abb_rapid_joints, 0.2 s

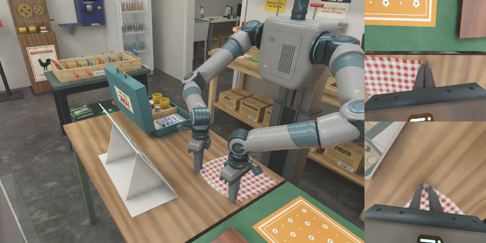R joints 59 4 -75 74 -123 92 123, 608 60 813, -1 0 -100, -84 -54 1, 20. L joints 76 42 -104 94 -102 68 -24, 597 271 813, -2 0 -100, 98 20 -2, 2. Torso joints 783. Base. Camera 1138 751 1526, -47 -74 -48, -85 53 2
T_ROB_R: MoveAbsJ [58.5,3.8,-75.1,73.7,-123.2,91.9,122.6], vmax, fine, tool0;
T_ROB_R: g_MoveTo 20.3;
T_ROB_L: MoveAbsJ [76.1,42.4,-104.2,93.6,-101.6,68.1,-24.0], vmax, fine, tool0;
T_ROB_L: g_MoveTo 2.0;
Set_torso [782.7];
Set_base [0.0,0.0,0.0];

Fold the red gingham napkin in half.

T_ROB_R: MoveAbsJ [58.4,3.6,-75.2,73.5,-123.0,92.2,122.6], vmax, fine, tool0;
T_ROB_R: g_MoveTo 10.3;
T_ROB_L: MoveAbsJ [75.8,42.6,-104.4,94.1,-102.1,67.9,-23.6], vmax, fine, tool0;
T_ROB_L: g_MoveTo 0.1;
Set_base [0.1,-0.1,0.0];
